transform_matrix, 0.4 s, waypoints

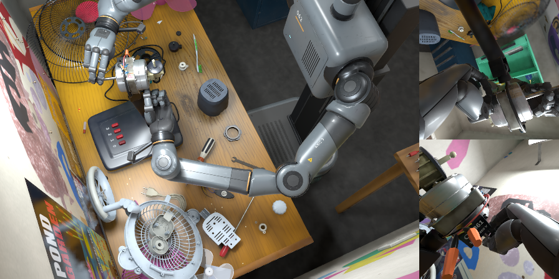R 736 -39 402, 46 67 -59, 21 56 80, 1, tips 16 37 123, 24 53 124, 6 55 124, -14 43 56. L 620 8 372, 6 -73 68, 37 65 67, 0, tips 16 -39 107, 24 -50 108, 6 -44 68, -13 -41 61. Base. Camera 675 587 1384, -16 -35 -93, -94 33 4
right matrix: -0.864 0.212 0.457 0.736 0.491 0.557 0.669 -0.039 -0.112 0.803 -0.586 0.402; gripper: 0.001; thumb: 0.016 0.037 0.123; index: 0.024 0.053 0.124; middle: 0.006 0.055 0.124; ring: -0.014 0.043 0.056
left matrix: 0.927 0.370 0.057 0.620 -0.213 0.647 -0.732 0.008 -0.308 0.667 0.679 0.372; gripper: 0.000; thumb: 0.016 -0.039 0.107; index: 0.024 -0.050 0.108; middle: 0.006 -0.044 0.068; ring: -0.013 -0.041 0.061
base: 0.000 0.000 0.000

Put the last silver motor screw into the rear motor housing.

right matrix: -0.866 0.212 0.454 0.734 0.488 0.557 0.672 -0.038 -0.110 0.803 -0.586 0.405; gripper: 0.000; thumb: 0.021 0.067 0.108; index: 0.023 0.041 0.118; middle: 0.006 0.041 0.116
left matrix: 0.928 0.369 0.055 0.619 -0.213 0.646 -0.732 0.007 -0.306 0.668 0.679 0.373; thumb: 0.017 -0.041 0.106; index: 0.024 -0.049 0.107; ring: -0.014 -0.041 0.060
